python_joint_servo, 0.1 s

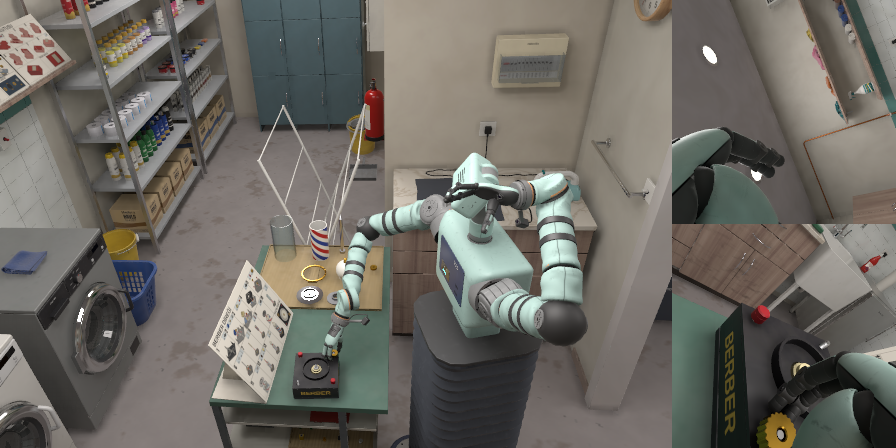R joints 44 47 -77 101 41 -47 56, 417 -114 932, 1 -1 -100, 78 62 0, 30, tips 12 18 104, 20 61 105, 5 61 105. L joints 160 93 -54 125 138 -133 52, 154 257 1711, 81 54 -21, -58 69 -44, 81, tips 13 10 103, 18 -89 104, 3 -90 105. Torso joints 443. Base. Camera 545 1124 2340, -11 -81 -57, -98 17 -6
right.servo_j([0.776, 0.815, -1.351, 1.755, 0.721, -0.812, 0.984])
right.gripper.move(0.030)
right.move_thumb(0.012, 0.018, 0.104)
right.move_index(0.020, 0.061, 0.105)
right.move_middle(0.005, 0.061, 0.105)
left.servo_j([2.791, 1.615, -0.947, 2.186, 2.410, -2.314, 0.912])
left.gripper.move(0.081)
left.move_thumb(0.013, 0.010, 0.103)
left.move_index(0.018, -0.089, 0.104)
left.move_middle(0.003, -0.090, 0.105)
torso.move(0.443)
base.move(0.000, 0.000, 0.000)

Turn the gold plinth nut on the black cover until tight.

right.servo_j([0.875, 0.845, -1.458, 1.712, 0.854, -0.623, 0.734])
right.gripper.move(0.031)
right.move_middle(0.006, 0.061, 0.105)
left.servo_j([2.792, 1.615, -0.947, 2.184, 2.411, -2.315, 0.911])
